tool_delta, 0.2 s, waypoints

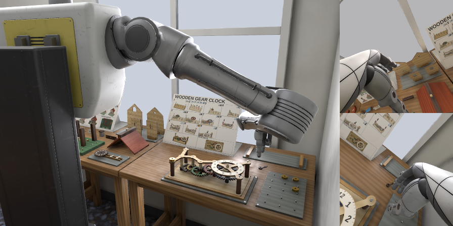R 365 477 1003, -1 100 0, 43 0 90, 34, tips 14 26 134, 26 76 135, 7 76 135, -11 43 71. L -284 237 1385, 0 100 0, -33 0 -94, 104, tips 9 10 133, 25 -112 135, 6 -113 135, -11 -113 131. Base. Camera 607, -1 29 96, 100 2 0

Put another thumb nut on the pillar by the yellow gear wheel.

R441523500500499508499t500500500i500501500m500500500r500500500 L500500500500500500500 B500500500
